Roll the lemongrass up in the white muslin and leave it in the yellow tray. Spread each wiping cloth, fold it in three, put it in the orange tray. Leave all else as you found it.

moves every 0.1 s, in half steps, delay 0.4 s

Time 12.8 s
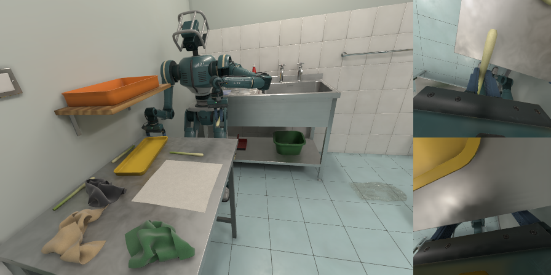C525 R399642549500600501404500527110e409613618 L507599511500600500401500513015e576554538

L508498506500486500500
L506498504500488500500
hold
hold
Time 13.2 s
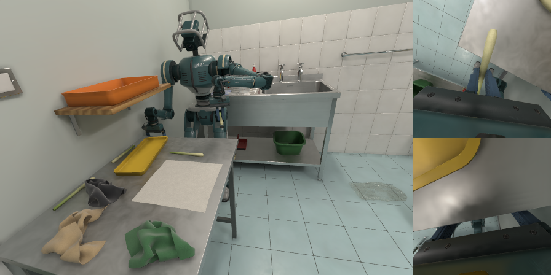C525 R399642549500600501404500527110e409613618 L509598513500600500400500498015e579554540

hold
hold
B499502500
B499503500
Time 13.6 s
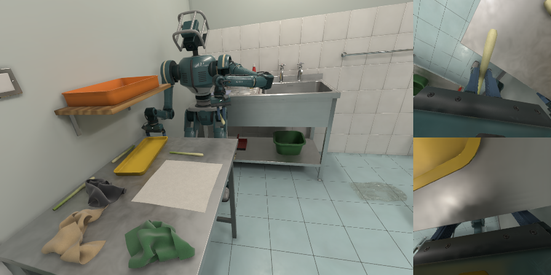C525 R399642549500600501404500527110e409613618 L510598513500600500400500493015e579554540

B499504500
B499505500
L500500500 B498506500
B497507500
B497508500
B497509500
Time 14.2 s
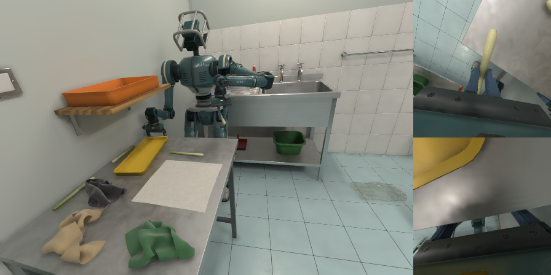C525 R400642549500600501404500527110e410613618 L511598513500600500400500493015e581554540

B497510500
B497510500
B497510500
B497510500
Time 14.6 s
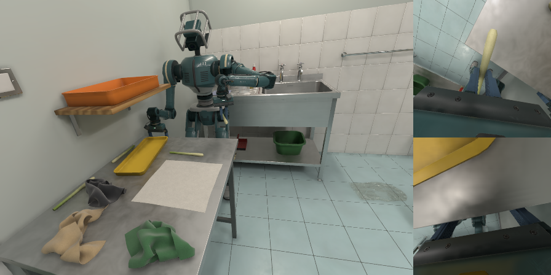C525 R403642550500600501404500527110e414613618 L514598514500600500400500493015e585554541

B497510500
B497510500
B497510500
B497509500
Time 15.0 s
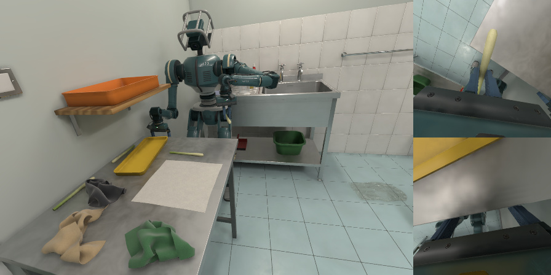C525 R408642550500600501404500527110e418613618 L519598514500600500400500493015e589554541

B497508500
B497508500
B498507500
B498506500
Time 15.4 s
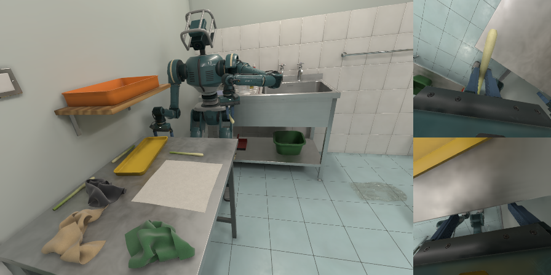C525 R412642550500600501404500527110e423613619 L524598514500600500400500493015e593554541

B499505500
B499505500
hold
B499502500
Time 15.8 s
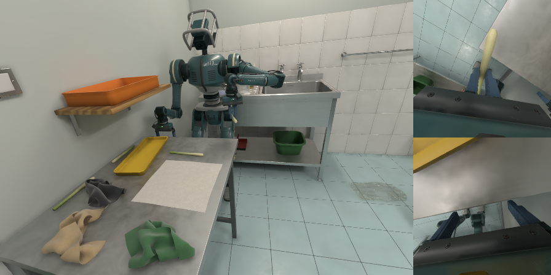C525 R416642550500600501404500527110e426613619 L527598514500600500400500493015e597554541

hold
hold
hold
hold
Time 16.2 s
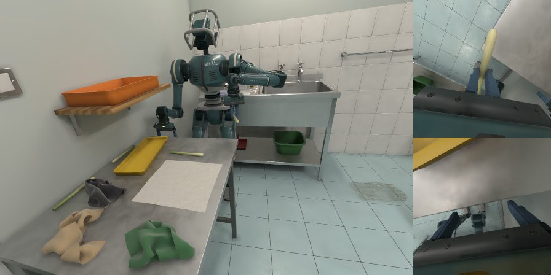C525 R418642550500600501404500527110e427613619 L529598514500600500400500493015e598554541

hold
hold
hold
hold
hold
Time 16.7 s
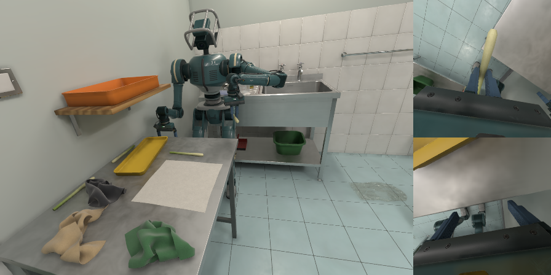C525 R418642550500600501404500527110e427613619 L529598514500600500400500493015e598554541

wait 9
R499496498e485498501
R503480497e424484505
R506460498e384468501
R506440500e365448489
R510426499499500498500e373432476
R508418499e387424467
R502414499e402418462
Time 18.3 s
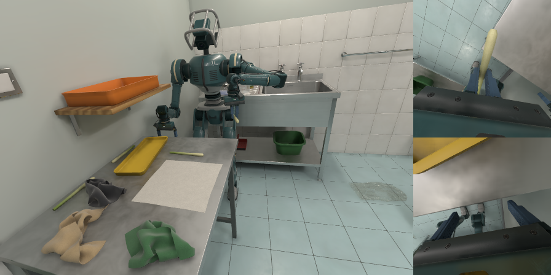C525 R418638549499600501404499527110e414609619 L529598514500600500400500493015e598554541

R471530501502502499500e519512513
L479498501
hold
R486520507501502497500e510512509
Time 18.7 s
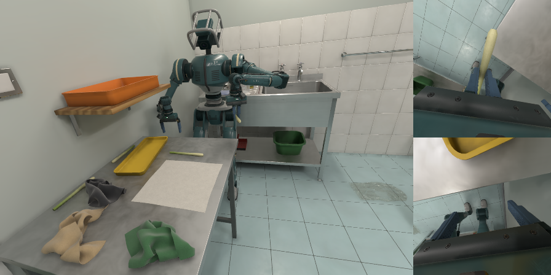C525 R426626549501600500403501526110e399601614 L532598514498600500400498492015e599554541

hold
R496496499499498498500
hold
R494494500
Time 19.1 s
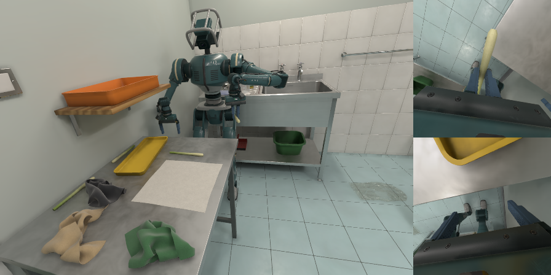C525 R424629549502600501403502526110e400602615 L530598514499600500400499493015e598554541

R500502500499500498500
R505506496
R509508497
R511498496
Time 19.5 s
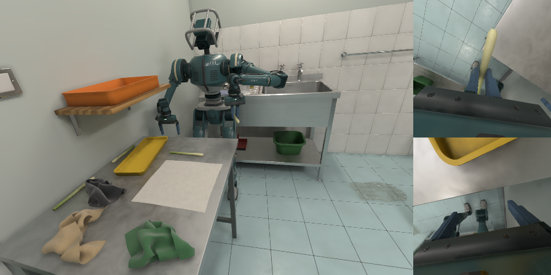C525 R424629549503600501403503526110e401602615 L529598514499600500400499493015e598554541

hold
L500500500
R500502500
hold
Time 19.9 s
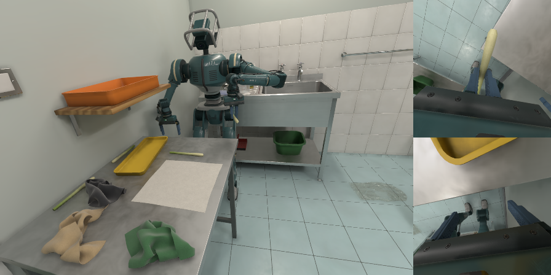C525 R426629548504600501404503526110e402603614 L528598514500600500400500493015e598554541

R500500500 B500501500
B501506500
B502514500
B503522500
B504528500
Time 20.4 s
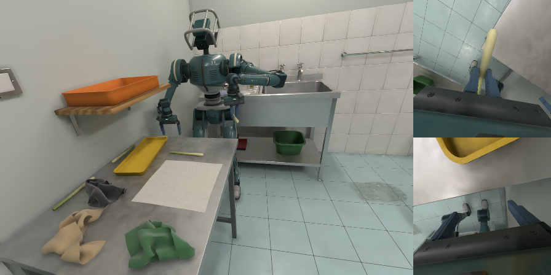C525 R426629548504600500404503526110e402603614 L529598514500600500400500493015e598554541

B504531501
B504531501
B504528500
B503522500
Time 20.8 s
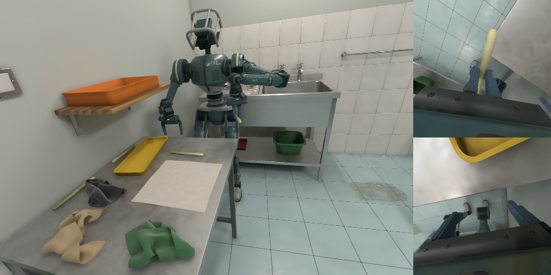C525 R432629545504600500404503526110e410603610 L535598511500600500400500493015e606554537

R498500501 B502515500
hold
B500502500
B500503500
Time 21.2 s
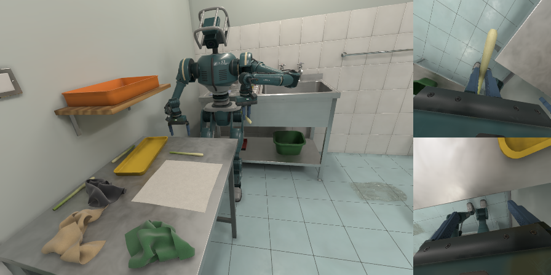C525 R444629540503600501403503526110e421603605 L547598506500600500400500493015e617554533

B500507500
B500511500
B500515500
B500518500
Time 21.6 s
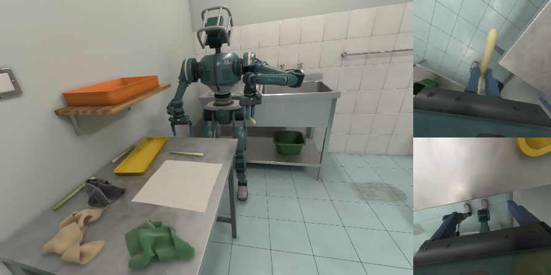C525 R447629539504600500403503526110e423603604 L549598505500600500400500493015e619554532

B500521500
B500524500
B501526500
B501528500
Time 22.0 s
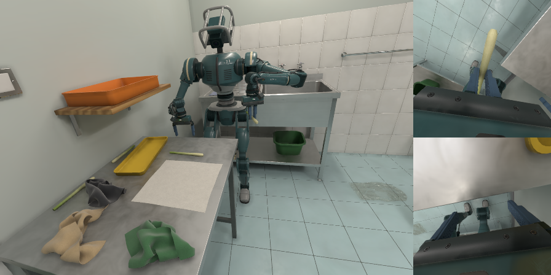C525 R452629538504600500403503526110e429603603 L554598504500600500400500493015e625554530

B500531499
B500533499
B500535500
B500536500
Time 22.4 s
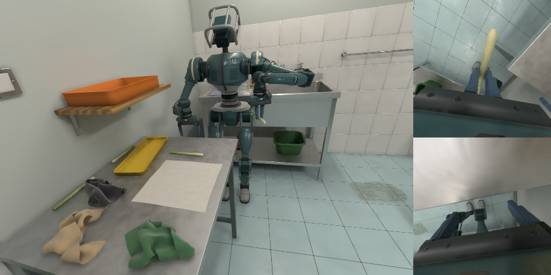C525 R462629535504600500403503526110e439603600 L564598501500600500400500493015e635554527

B500537500
B500538500
B500540500
B500539499
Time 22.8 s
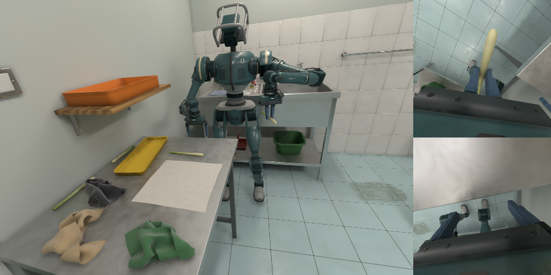C525 R476629531504600500403503526110e454603596 L578598497500600500400500493015e649554523

B501539499
B501540500
B500540500
B500539500
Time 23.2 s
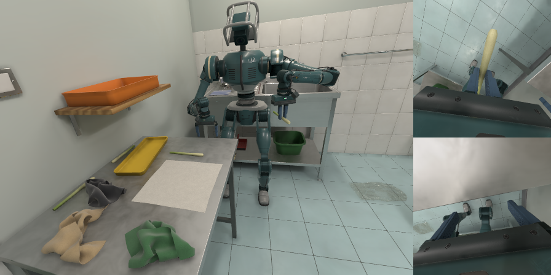C525 R492629526504600500404503526110e470603591 L594598492500600500400500493015e665554519

B500537500
B500536500
B500535499
B500533499
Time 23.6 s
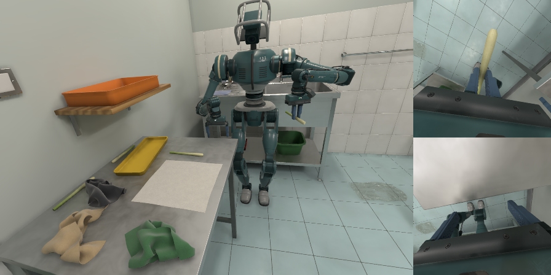C525 R508629522504600501404503526110e486603587 L610598488500600500400500493015e682554514

B500531500
B500529500
B500527500
B500524500
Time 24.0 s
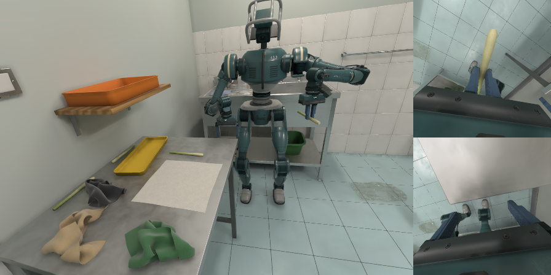C525 R523629518503600500404503526110e500603583 L625598483500600500400500493015e696554509

B501521500
B501518500
B500515500
B500512500
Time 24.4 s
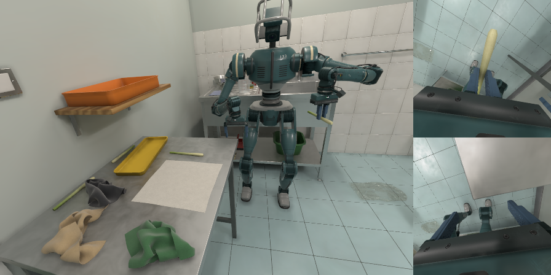C525 R534629514503600500404503526110e512603579 L637598480500600500400500493015e707554506

B500508500
B500505500
hold
hold
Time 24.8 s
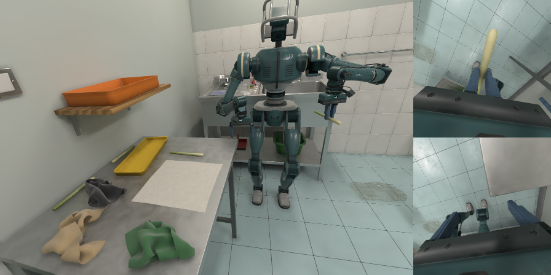C525 R541629512503600501404503526110e518603577 L644598478500600500400500493015e714554504

hold
R501488497500498500460e483488493 L498496501500506500500
R501474497501494502460e465474484 L498492501500512500500
R499466498499492503460e457466481 L497490499500516500500
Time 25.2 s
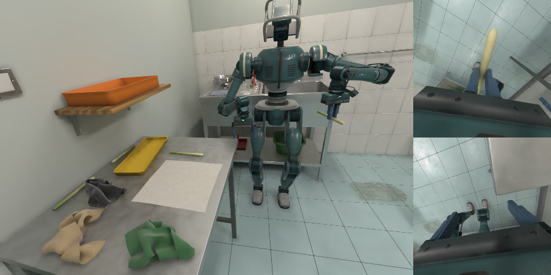C525 R543629512504600500404503526110e519603577 L645598477500600500400500493015e715554504

R502462499501492502460e457462479 L497488499500518500500
R504454499501490502460e455456473 L496484499500522500500
R501446497501488502464e454450469 L496482499500526500500
R501442497501486502500e455446469 L496482501500528500500
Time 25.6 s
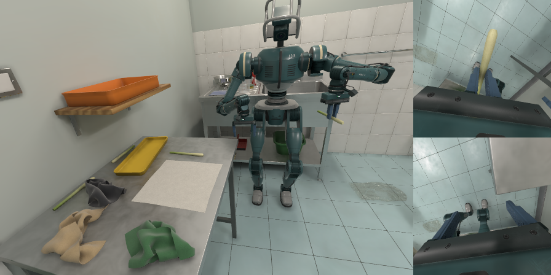C525 R543626511503600501403502523095e513598574 L645597477500600500400500499015e715553504

R501442497501484502500e460444469 L496482499500528500500
R497446497498482501500e466448476 L496480499500530500500
R490452497500480500500e473454482 L496480499500530500500
R488456496500478500500e476458485 L494480500500530500500
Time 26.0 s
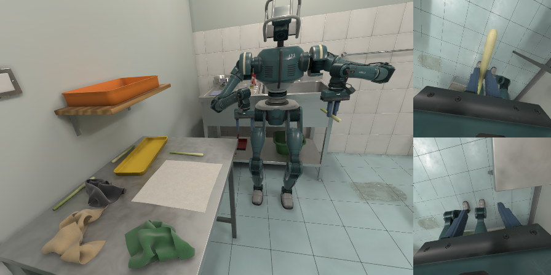C525 R543615511501600500401501516059e504588568 L644593477500600500401500516015e714552503

R486458496500476500500e479460488 L494480500500530500500
R484460497500476500500e480462492 L496482499500530500500
R484460497500476500500e483462493 L496480499500530500500e496482495
R486460496500476500500e483464493 L496480499500530500500e498474494
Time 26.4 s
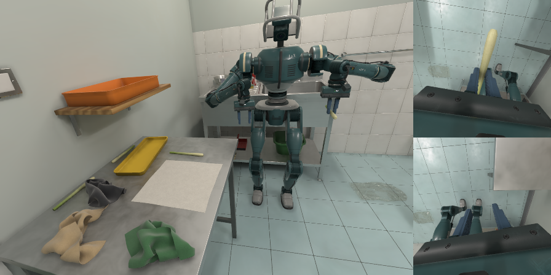C525 R542604510500600500400500502045e498577563 L643589477500600500407500537015e713551501

R486460496500474500500e483464493 L496480499500530500500e497478497
R484460497500476500500e484466497 L496482501500530500500
R484460497500476500500e486464496 L494482502500530500500
R484460497500476500500e487462498 L494480500500530500500e495482491
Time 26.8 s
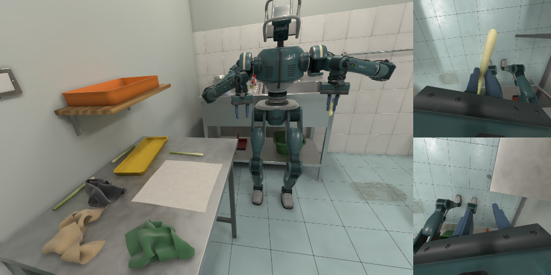C525 R539595509500600500401500484045e494569562 L642585477500600500418500557015e712547500

R486462496500476500500e487462498 L496480499500530500500e496474495
R487464498500478500500e489466499 L496482499500528500500e497480497
R487466498500480500500e491470499 L496484499500524500500
R489472498500482500500e493472498 L496486499500522500500
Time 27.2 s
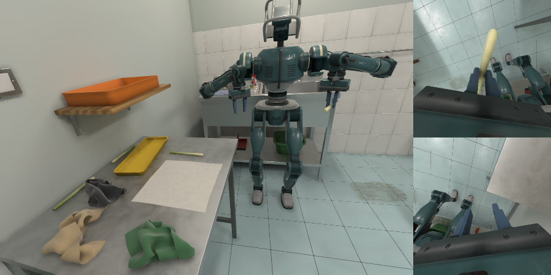C525 R536587508500600500406500466045e491561561 L641581477500600500433500574015e711544499

R491476499500484500500e494476500 L497488499500518500500
R493480498500488500500e494480502 L498488501500514500500
R493484498500492500500 L498492501500512500500e497486499
R497492499500494500500 Le500486500
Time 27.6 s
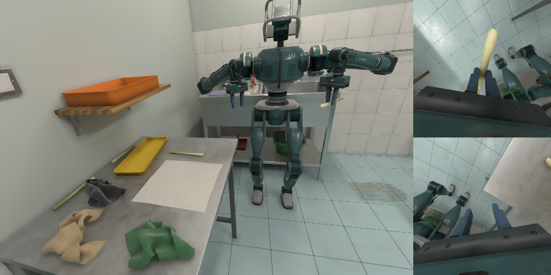C525 R533579508500600500413500451045e489555560 L640577477500600500449500586015e710542498

R500498500
L500500500500500500500
L500498500
hold
